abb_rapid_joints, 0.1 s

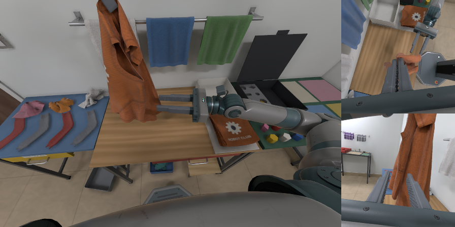R joints 43 58 -59 141 71 -13 -5, 442 -30 351, 26 97 -3, 97 -26 1, 42. L joints 110 28 -56 94 115 -105 -172, 525 65 621, 8 -41 -91, -96 -29 5, 3. Torso joints 748. Base. Camera 129 -14 685, 60 -10 -79, -17 -99 0
T_ROB_R: MoveAbsJ [42.6,58.5,-58.7,141.4,71.0,-12.5,-4.5], vmax, fine, tool0;
T_ROB_R: g_MoveTo 42.0;
T_ROB_L: MoveAbsJ [109.7,27.8,-55.9,94.0,115.2,-104.6,-171.9], vmax, fine, tool0;
T_ROB_L: g_MoveTo 2.9;
Set_torso [747.5];
Set_base [0.0,0.0,0.0];

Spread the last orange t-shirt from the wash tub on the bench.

T_ROB_R: MoveAbsJ [37.5,53.3,-52.4,142.2,60.5,-19.0,4.4], vmax, fine, tool0;
T_ROB_L: MoveAbsJ [109.7,27.9,-55.9,94.0,115.2,-104.5,-172.0], vmax, fine, tool0;
T_ROB_L: g_MoveTo 2.5;
